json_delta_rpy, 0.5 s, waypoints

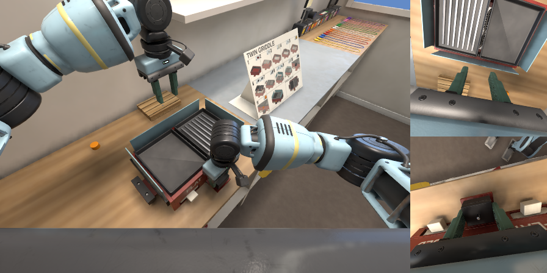R 386 -47 37, 2 0 -100, -71 71 -1, 53. L 545 112 253, 1 1 -100, -72 69 0, 44. Base. Head 0 50. Camera 136 0 549, 64 0 -77, 0 -100 0

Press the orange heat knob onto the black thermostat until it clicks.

{"right": {"position": {"x": -1.3, "y": -0.4, "z": 40.5}, "rotation": {"roll": 0.1, "pitch": 0.4, "yaw": 0.0}, "grip": 0.60}, "left": {"position": {"x": -1.5, "y": 78.2, "z": -45.8}, "rotation": {"roll": 0.0, "pitch": 0.4, "yaw": -7.2}, "grip": 0.43}, "base": {"forward": -0.1, "left": 0.0, "turn_left": 0.0}, "head": {"pan": -0.1, "tilt": 0.0}}
